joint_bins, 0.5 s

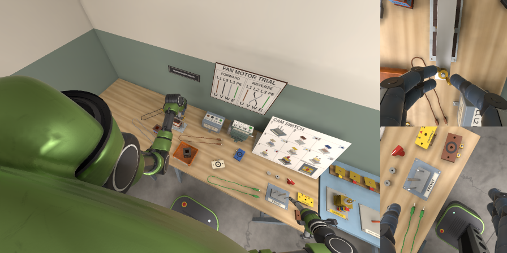R joints 52 -21 123 45 -86 91, 339 -401 196, 22 -14 -97, -80 -59 -10, 126, tips 0 -75 146, 12 74 147, -12 74 147. L joints 20 13 86 13 -61 159, 590 387 169, 0 2 -100, 100 3 0, 19, tips 0 19 145, 12 -18 146, -12 -18 147. Torso joints 841. Camera 93 35 983, 46 26 -85, 50 -87 0

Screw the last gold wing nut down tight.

128 128 128 128 128 128 255 128 128 128 128 128 128 128 128 128 132 133 120 163 108 55 39 128 128 128 128 128 128 128 128 128 128
